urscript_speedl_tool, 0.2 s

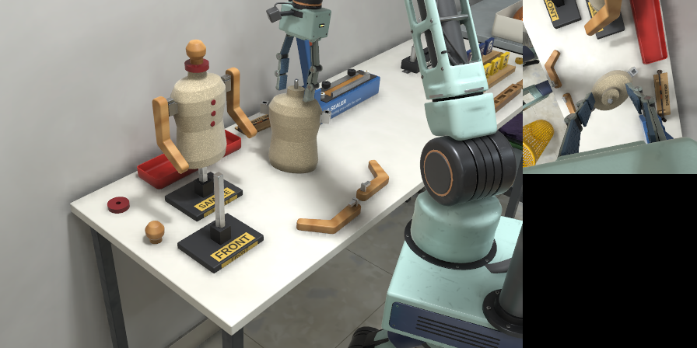R 81 589 1247, -10 99 -10, -71 0 71, 72. Camera 799, 0 55 83, 100 -1 0

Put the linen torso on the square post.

speedl(in_tool([0.000, 0.000, 0.000, 0.00, 0.00, 0.00]), a=5)
rq_move(195)
